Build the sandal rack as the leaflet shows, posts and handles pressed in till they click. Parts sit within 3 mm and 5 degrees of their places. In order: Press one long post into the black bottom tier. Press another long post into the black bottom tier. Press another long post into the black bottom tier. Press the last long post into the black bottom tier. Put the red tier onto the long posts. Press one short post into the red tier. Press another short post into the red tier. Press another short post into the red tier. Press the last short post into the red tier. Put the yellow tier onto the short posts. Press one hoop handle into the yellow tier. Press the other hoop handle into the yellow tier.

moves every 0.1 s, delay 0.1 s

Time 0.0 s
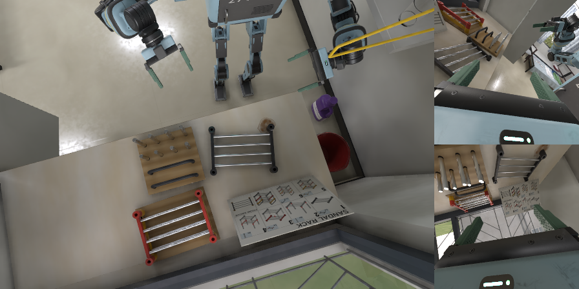C580 R457704343544563435587488547110e388719416 L566723355409525467460462583110e632750437

hold
L497506504500499500500
L493515509500496500500
L489525516500494500500
L485534522500492500500
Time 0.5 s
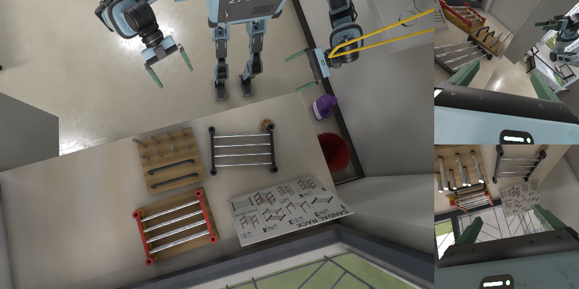C580 R457704343544563435587488547110e388719416 L564727358410525464456462582110e631752441

L482539526500490500500
L482540527500490500500
L482541526500490500500e474510555
L482542526500490500500
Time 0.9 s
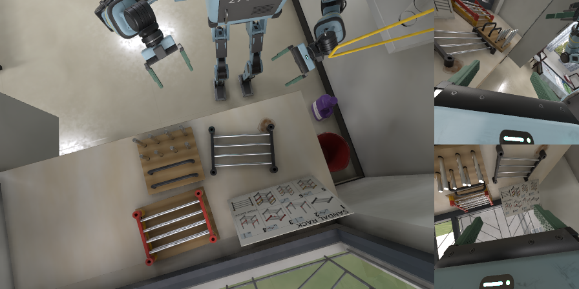C580 R457704343544563435587488547110e388719416 L557745369416525451445463575110e625758462

L482541526500490500500
L483539525500491500500
L485534521500492500500
L489526516500494500500
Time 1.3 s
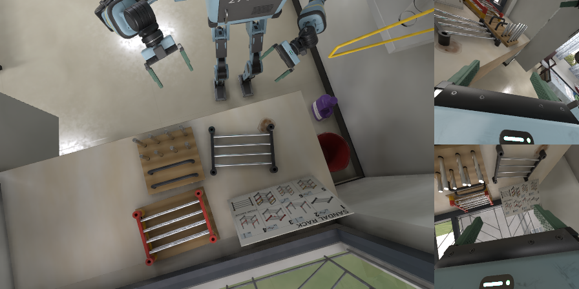C580 R457704343544562435587488547110e388719416 L548764381425525439434463566110e609758489

L494515509500497500500
L498506503
L500501500501500500500
L500500500
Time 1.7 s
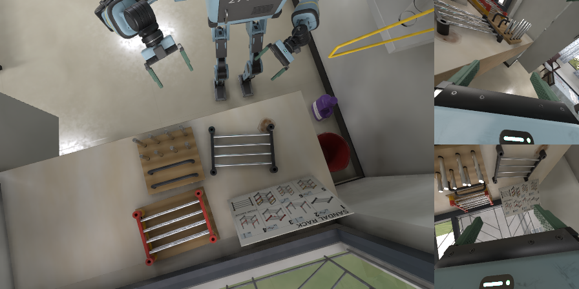C580 R457704343544563435587488547110e388719416 L546768383427525437432462564110e607757492

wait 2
L500500500
R503499500500499499500
R507498501500498497500
R510498502501497494500e500500500
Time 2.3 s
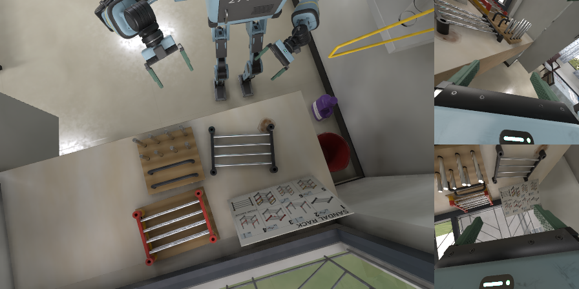C580 R458703343544562436587488548110e388719416 L546768384427525437433462563110e607757492

R514497503501496492500e500500501
R518494503501495490500
R522492505501494488500e501500499
R525491506502493486500e499499500
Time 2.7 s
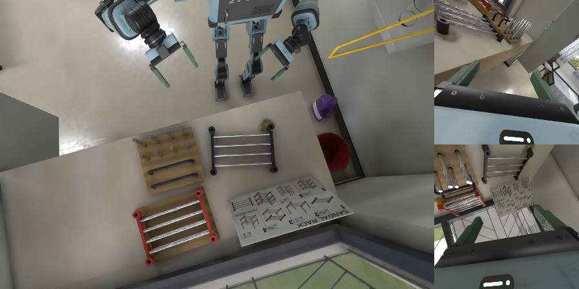C580 R464702344555558439582477552110e389720416 L546768384427525437433462564110e607757492

R527487508503493483500e500499500
R527483508504493481500e501501499
R527480509505493479500e501501499
R527478510506492476500e501502499
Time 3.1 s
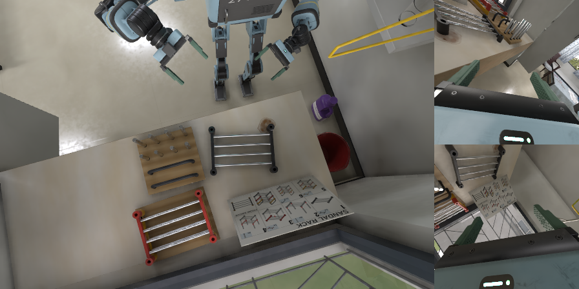C580 R475696347573545448568456558110e389719416 L546768383427525437433462564110e607757492

R524474510507493474500e501501499
R520470508508494473500e501502499
R516467506510495472500e501502499
R512466503512496470500e501502499
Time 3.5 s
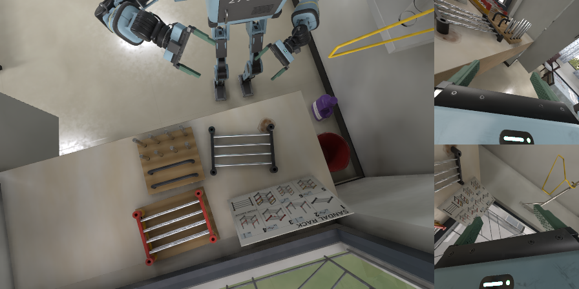C580 R486685352590518461540428558110e389719415 L546768384427525437433462563110e607757492

R506464499514497469500e501502499
R499464494515498468500e501502499
R493466489516500467500e501502499
R487472482519501468500e501503499
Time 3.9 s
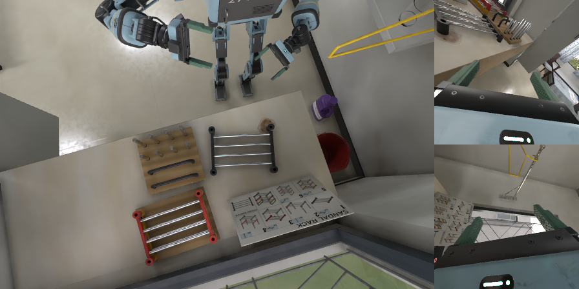C580 R489669351592483465499409541110e389719414 L546768383427525437433462564110e607757492

R481475476520503468500e501502498
R476482471522505468500
R473493467523506469500
R470501464524507471500e501501499
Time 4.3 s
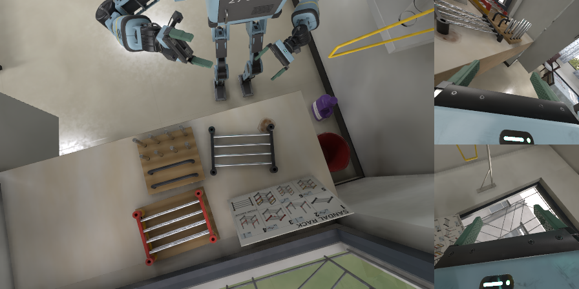C580 R481659341575455451455412512110e389720414 L546768384427525437433462563110e607757492

R468511462525508472500e502500498
R468521462526510474500e501501498
R468529464527511476500e501500498
R469537467527512478500e500499498
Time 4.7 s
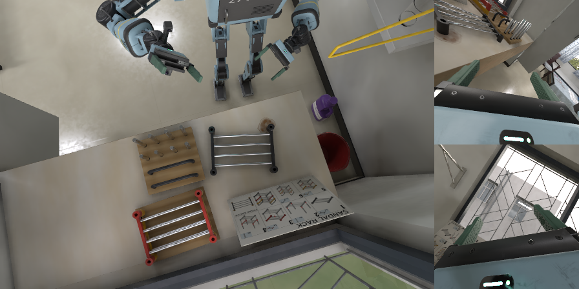C580 R468663325547453426422438490110e390720413 L546768383427525437433462563110e607757492

R471544472527512480500
R473551477527512482500
R475552483526513484500
R478553489525513487500e500499498
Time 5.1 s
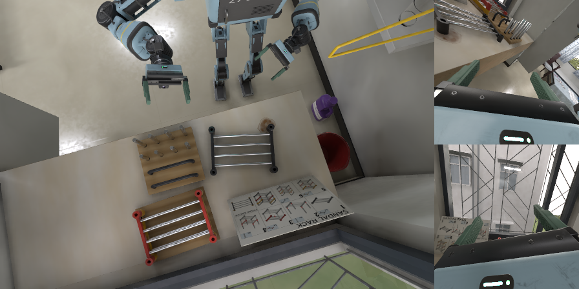C580 R455682312521478405406470486110e390720413 L546768384427525437433462563110e607757492

R480553495524512489500e499496499
R482551500523511490500e499498499
R485548504522511492500e500500498
R488544508520510494500e500499498
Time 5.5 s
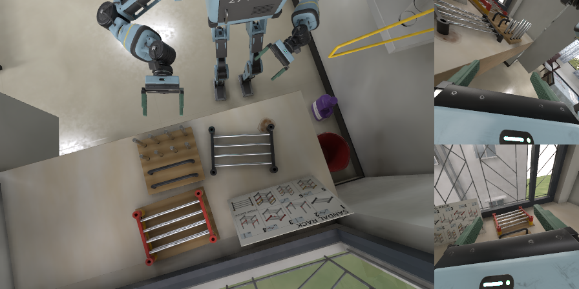C580 R446705309502512401400491497110e390720412 L546768384427525437433462563110e607757492

R490538510518509495500e500499499
R491536511516508496500e500500499
R492528511514506497500
R494524510512505498500
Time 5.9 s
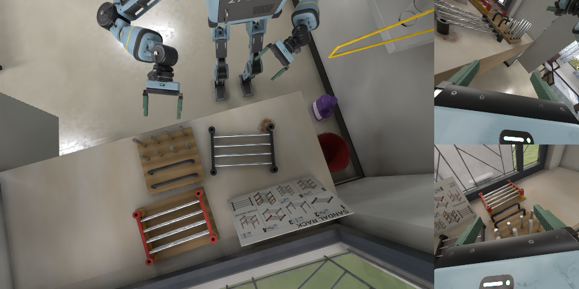C580 R442722313490539408400498509110e390720412 L546768383427525437433462563110e607757492

R495517508509505499500
R497513507506503499500
R498508505504502500500
R499504502502501500500
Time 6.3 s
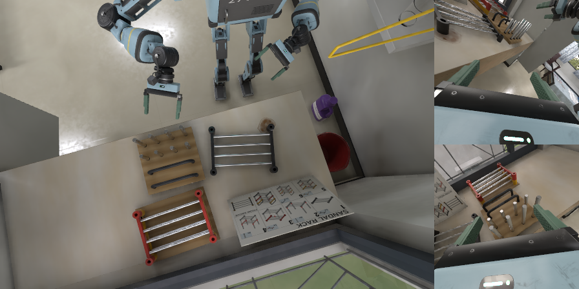C580 R439731317485552416401498516110e391721412 L546768383427525437433462563110e607757492

hold
hold
hold
B505500504
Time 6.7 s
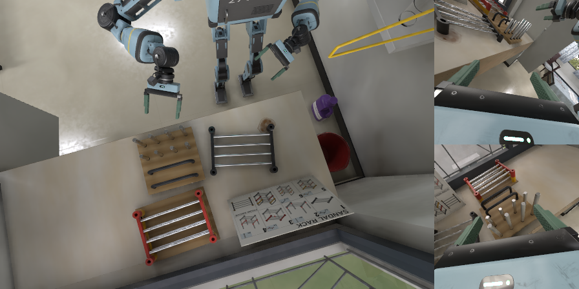C580 R439732317485553417401498516110e391721412 L546768383427525437433462563110e607757492

B518500513
B530500522
B532500524
B523500517
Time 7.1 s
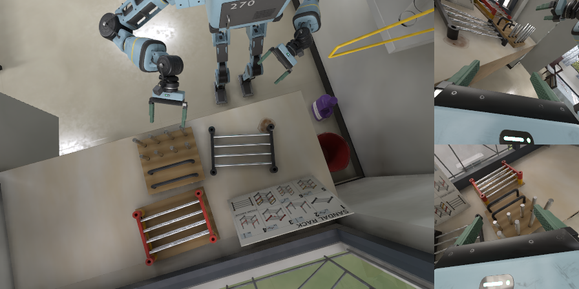C580 R447732305489553416401498512110e393721401 L551768376430525434430462560110e607757489

hold
hold
hold
hold
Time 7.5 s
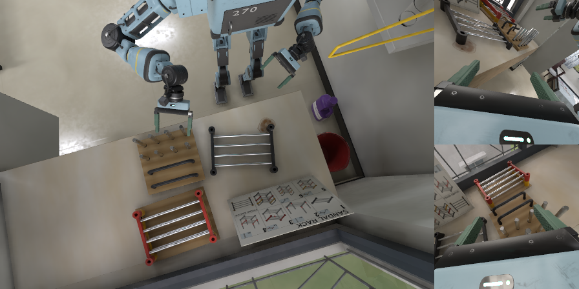C580 R450731301490553416401498510110e396721391 L553768374431525432429462559110e607757486

hold
hold
hold
R501505507504499499488
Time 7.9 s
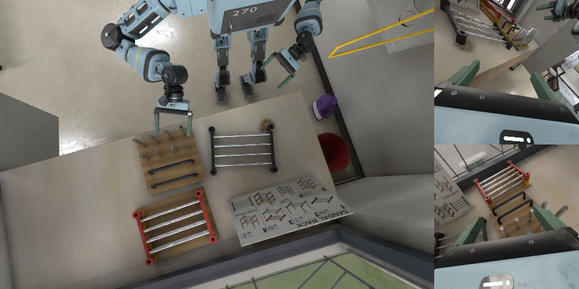C580 R450732300490553416401498510110e396721391 L553768373431525432429462559110e607757486

R503512512509498499466
R505519518513497499500
R507522524516496498466
R507524527517496498500
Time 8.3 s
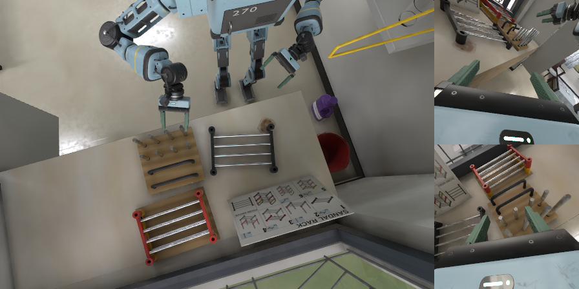C580 R452738306494565424400498506069e395719392 L553768373431525432429462559110e607757485

R506522525516496498482
R504518519513496498500
R503513514510497498500
R502506507
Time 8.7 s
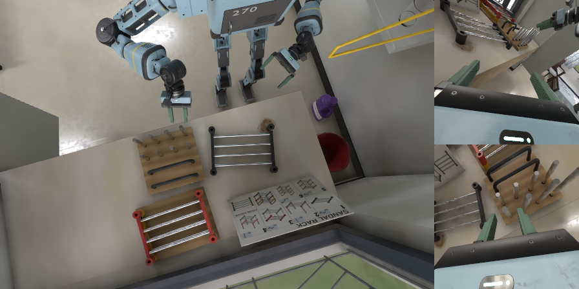C580 R454747316500581441400500500044e393717393 L553768373431525432429462559110e607757485

R501502502502500500500
R500500500
hold
R500501499
